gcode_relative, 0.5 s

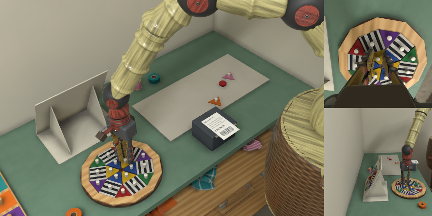R 609 253 42, 0 0 -100, -99 11 0, 24. Camera -24 866 1066, 44 -58 -68, -82 -57 -5

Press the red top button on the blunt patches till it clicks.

G91 G1 X-1.6 Y-9.8 Z23.3 A0.0 B0.0 C0.3 S23.7
